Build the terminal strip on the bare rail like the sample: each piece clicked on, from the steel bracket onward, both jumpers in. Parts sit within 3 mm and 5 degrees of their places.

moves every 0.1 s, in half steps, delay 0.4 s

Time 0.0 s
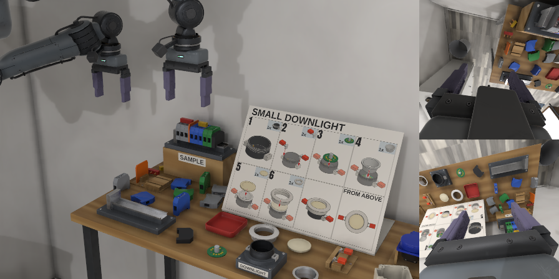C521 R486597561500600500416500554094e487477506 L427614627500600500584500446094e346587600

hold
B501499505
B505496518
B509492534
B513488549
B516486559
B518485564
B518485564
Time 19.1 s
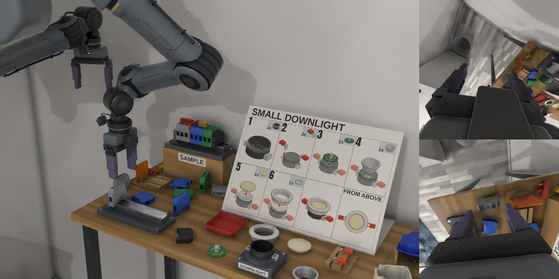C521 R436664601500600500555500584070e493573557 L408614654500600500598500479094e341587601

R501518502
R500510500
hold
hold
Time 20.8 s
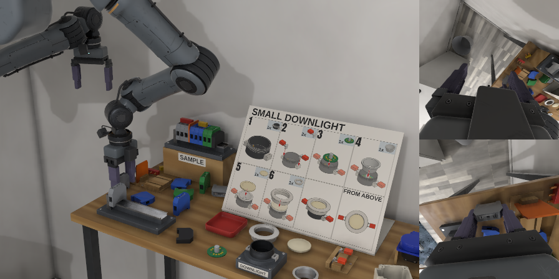C521 R435672601500600500555500584055e491575556 L408614654500600500598500479094e341587601

R521436419e548440467
R524458408498498501500e547438451
R523496404e535446427
R519532411
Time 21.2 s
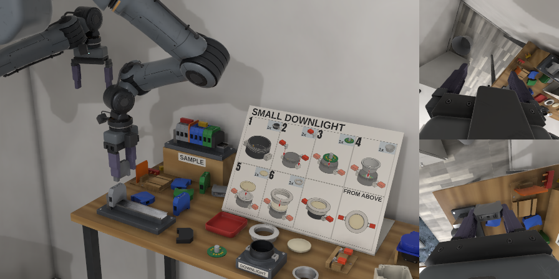C521 R438657593500600500555500584055e497569552 L408614654500600500598500479094e341587601

R510552442
R500558475
R490550495
R488534502
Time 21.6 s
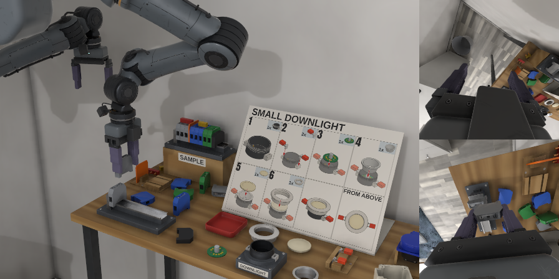C521 R443649574500600500554500584055e507556540 L408614654500600500598500479094e341587601

R492516503
R499504503
hold
hold
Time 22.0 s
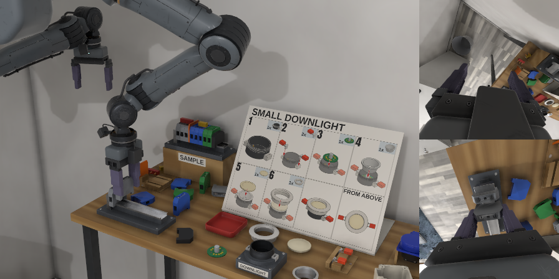C521 R443660566500600500554500584055e507556534 L408614654500600500598500479094e341587601

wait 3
R497504503500498500500
R495510504
R495512504
R498514501
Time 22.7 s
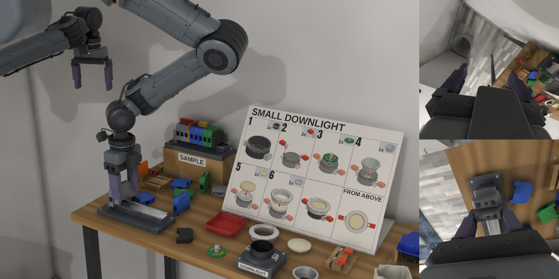C521 R443662566500600500554500584055e506557534 L408614654500600500598500479094e341587601

R500516500
R500518500
R502520499
R502524499
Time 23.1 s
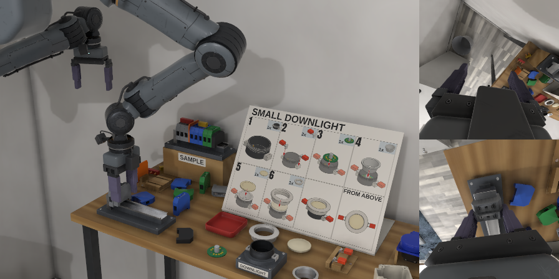C521 R442665567500600500553500585055e505559534 L408614654500600500598500479094e341587601

R502524499
hold
hold
R500510500
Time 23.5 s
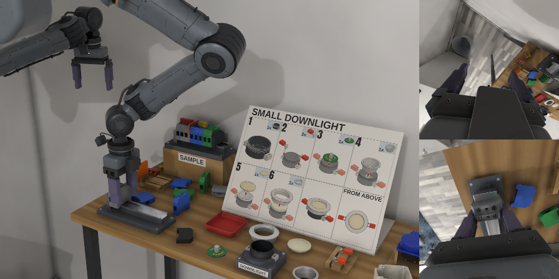C521 R442666566500600500553500585055e504560534 L408614654500600500598500479094e341587601

R500498500500500500500
R500496500
hold
hold
hold
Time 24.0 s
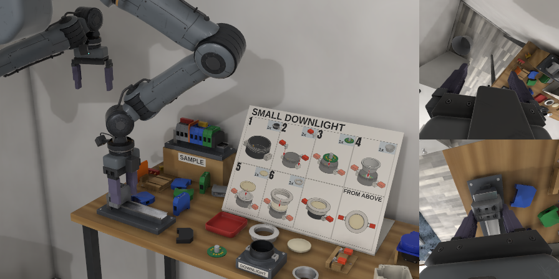C521 R442666566500600500553500585055e505560534 L408614654500600500598500479094e341587601

R500496500500500500515
hold
hold
hold
hold
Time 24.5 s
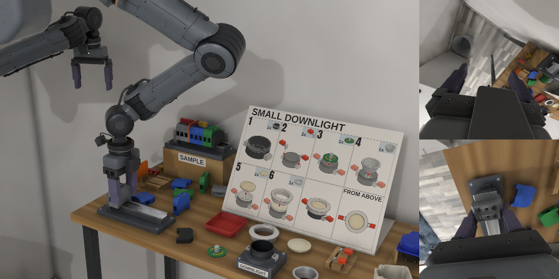C521 R442666566500600500553500585055e505560534 L408614654500600500598500479094e341587601

hold
R500498500
R500484500
R503464501501502502500
R506438504503510503500
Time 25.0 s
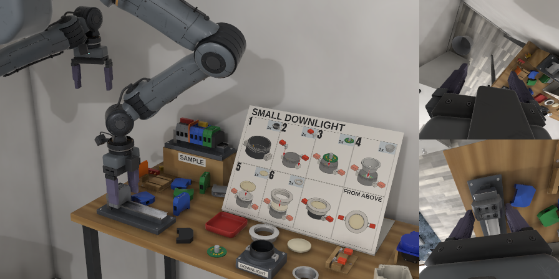C521 R442665566500600500553500585070e505559534 L408614654500600500598500479094e341587601

R511424507506522506493
R522450514511548513500
R532484521517570520488
R539498527520578523500
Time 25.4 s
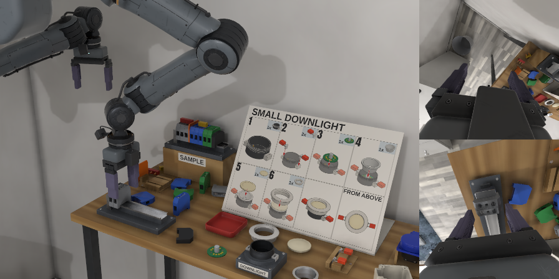C521 R442659567499600501555500584070e506557534 L408614654500600500598500479094e341587601

R542500530523580524482
R544500532523582524500
R545500527521582525495
R544500525518582528500
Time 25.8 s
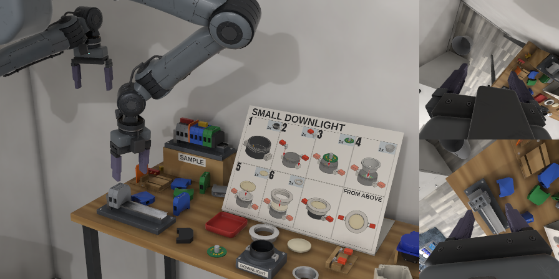C521 R447650570490599513583501555066e512542529 L408614654500600500598500479094e341587601

R542502526515582531495
R542502524511580534500
R541500522510578537495
R544500523510580537500
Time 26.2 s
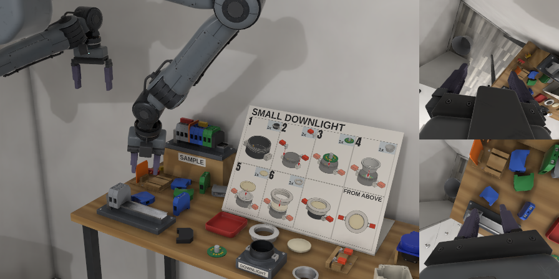C521 R456650577487593535599515497047e514532525 L408614654500600500598500479094e341587601

R542500524510580537495
R539500523509580539500
R542500520509580539496
R542500520509580539500
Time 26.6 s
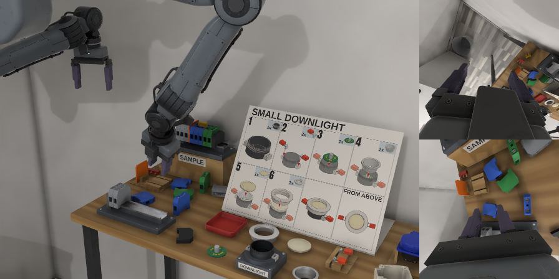C521 R466650582490586550572541444037e515530524 L408614654500600500598500479094e341587601

R542500520507580540496
R542500520505578540500
R542502518507578540496
R541502516507580540500
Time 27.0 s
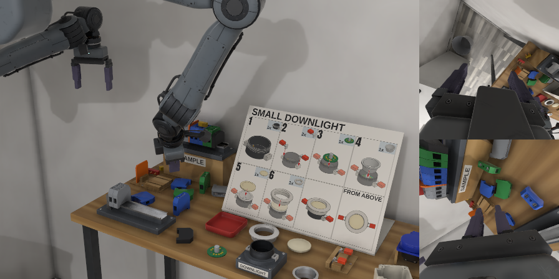C521 R475650587499580560513560421028e514532523 L408614654500600500598500479094e341587601

R541502516508580542500
R543502515507580540500
R543502515506580538500
R540502514508582535500
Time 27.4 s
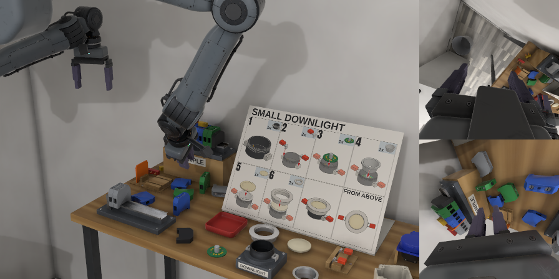C521 R484650591512578561449557436020e514534523 L408614654500600500598500479094e341587601

R539502515506582532500
R538502513506582532500
R538502513507582534500
R537502511506578532500
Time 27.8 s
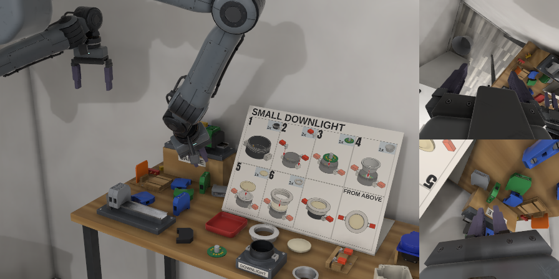C521 R494651594524581554408537485020e514534524 L408614654500600500598500479094e341587601

R533504510505570528500
R523502507505554522500
R513502502503536514500
R506500500501518508500
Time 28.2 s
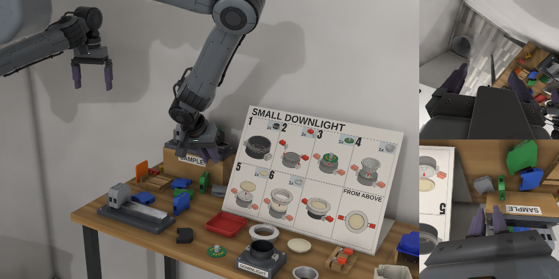C521 R502651597533585540412513545020e514534525 L408614654500600500598500479094e341587601

R503500501
hold
hold
hold
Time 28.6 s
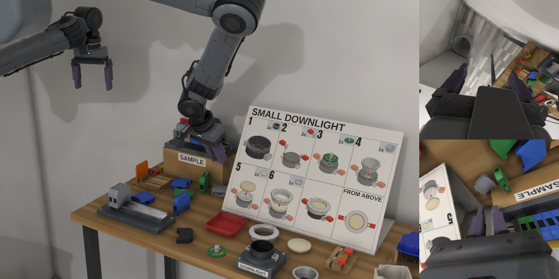C521 R507652599534589531432500573020e514536527 L408614654500600500598500479094e341587601

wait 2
R500518500
R500538500
R496544501500498500500e489538504
R498542501
R500542500
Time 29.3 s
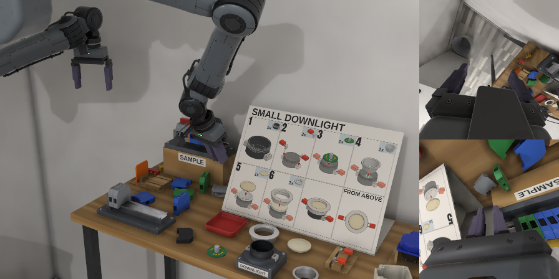C521 R507652599533589531433500574020e514536527 L408614654500600500598500479094e341587601

R499544498
R500542500
R500540500
R500532500
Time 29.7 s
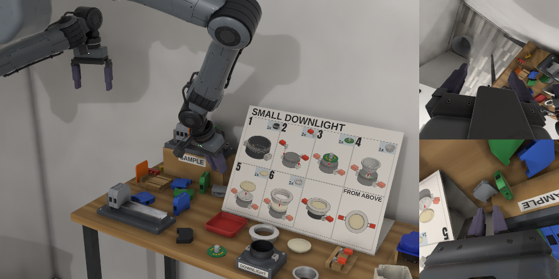C521 R507660599533589531432500573020e512543527 L408614654500600500598500479094e341587601

R499522498
R502510499
R502504499
R499504496
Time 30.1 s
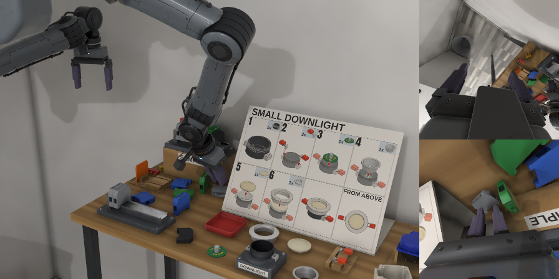C521 R507670599533589531432500573020e508551527 L408614654500600500598500479094e341587601

R492504488
R483504474
R477504463500502500500
R480504465500516500500
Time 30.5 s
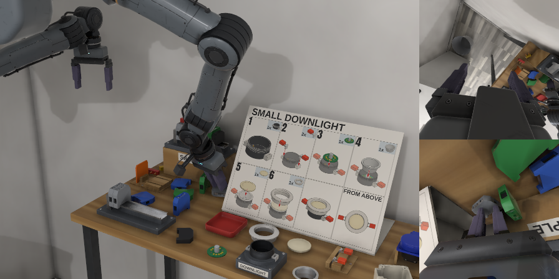C521 R507673599533589531432500573020e507553527 L408614654500600500598500479094e341587601

R484504470498530501500
R485504475498544501500
R489504479500554500500
R491504480500556500500e480534496
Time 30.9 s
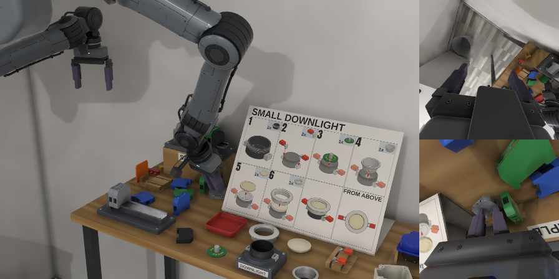C521 R504673594534589531433500574020e507552526 L408614654500600500598500479094e341587601

R491504480498556501500e475538494
R489504480500558500500e461552484
R487504481501558502500e435568465
R487504481501556502500e410580450
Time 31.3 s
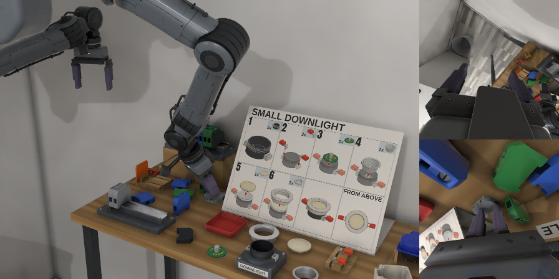C521 R502673589542589519458500591020e505556524 L408614654500600500598500479094e341587601

R489504479500558500500e394582453
R491504478498558501500
R489504479498556501500
R489504480500552500500
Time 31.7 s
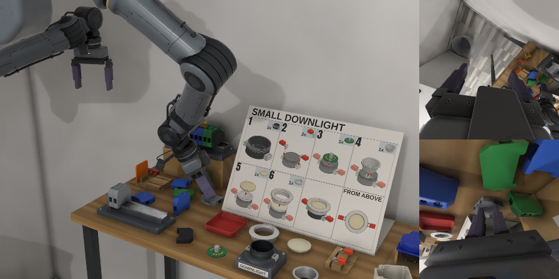C521 R500673585546589500500500600020e496567520 L408614654500600500598500479094e341587601

R490504482500546500497
R491504486499536498500
R492504490499526498500
R496504493500514500500
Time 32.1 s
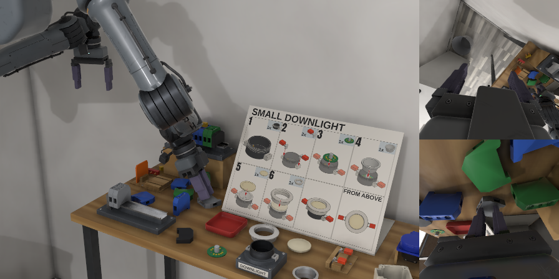C521 R497673581541589481542500591020e474583513 L408614654500600500598500479094e341587601

hold
R499494496
R499484496500500500508
R502476499501492496500
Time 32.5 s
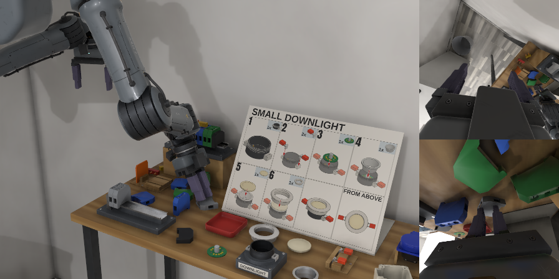C521 R496673578535589470565500576019e464589514 L408614654500600500598500479094e341587601

R504470501501478491532
R508462499502460487500
R506458500503446482540
R502478499499446485500
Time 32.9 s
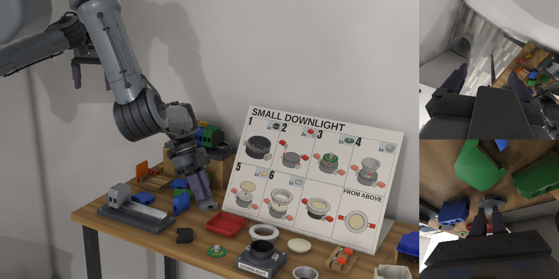C521 R495671578534589470567500575017e462589513 L408614654500600500598500479094e341587601

R501504497492454490500e600430534
R499518498491458491500
R500524494491462492503e562456559
R504530492489468493500
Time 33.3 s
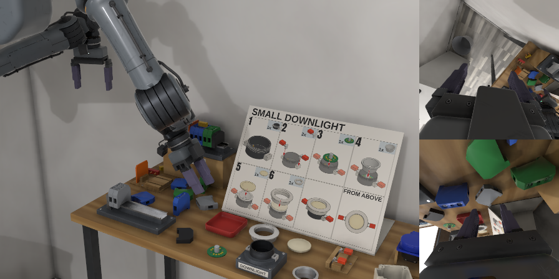C521 R496663578550585483542493590056e479577508 L408614654500600500598500479094e341587601

R500528494491480497500
R499514498496492499500
hold
R499500498500500500500
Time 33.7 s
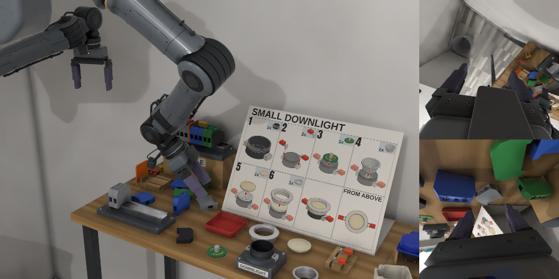C521 R497666578560580497510496599070e498564519 L408614654500600500598500479094e341587601

hold
hold
hold
hold
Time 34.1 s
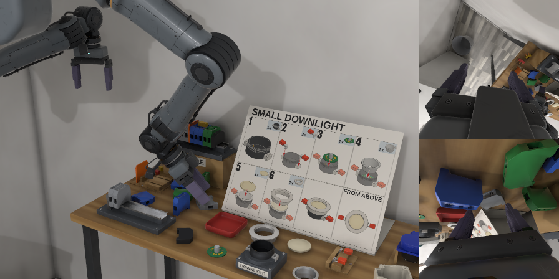C521 R497669577561579499501500600070e501563524 L408614654500600500598500479094e341587601

hold
R499502503500492506500
R499502504497482518500
R500502506495472529500
R496504508494464538500
R497502505496470533500
R499502503497480524500
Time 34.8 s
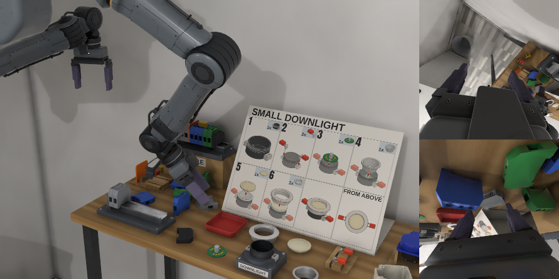C521 R496669577560580501498500600070e501562524 L408614654500600500598500479094e341587601

R496502501497490511500
R498500501499496503500
hold
hold
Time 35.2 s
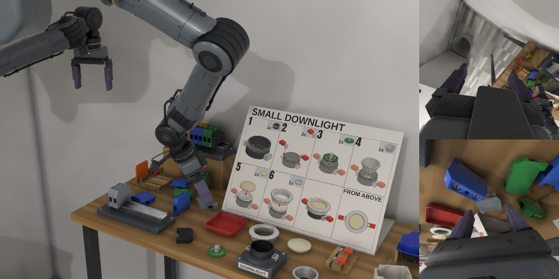C521 R496670578538592509476501597070e505554520 L408614654500600500598500479094e341587601

hold
hold
hold
R503518501
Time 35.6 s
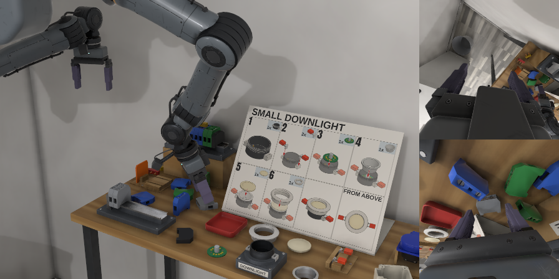C521 R496670579533594510470500596070e506552520 L408614654500600500598500479094e341587601

R503534501e489522506
R500532500
R500520500500500500460
R500510500500500500460
R500502500500500500460
R500500500
